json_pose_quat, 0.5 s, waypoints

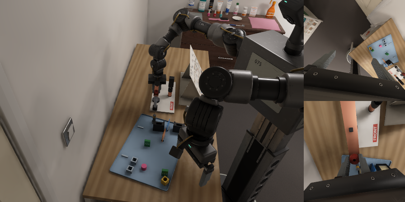R 291 -586 955, 0 0 -100, -90 44 0, 27. L 608 177 1339, 0 0 -100, 0 -100 0, 110. Base. Camera 929 482 1952, -37 -65 -66, -89 46 5
{"right": {"position": [0.291, -0.586, 0.955], "rotation": [0.001, 0.527, -0.850, 0.001], "gripper": 0.027}, "left": {"position": [0.608, 0.177, 1.339], "rotation": [0.000, -1.000, 0.000, 0.000], "gripper": 0.110}, "base": [0.000, 0.000, 0.000]}

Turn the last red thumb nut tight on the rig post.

{"right": {"position": [0.292, -0.587, 0.954], "rotation": [0.002, -0.051, -0.999, -0.003], "gripper": 0.016}}
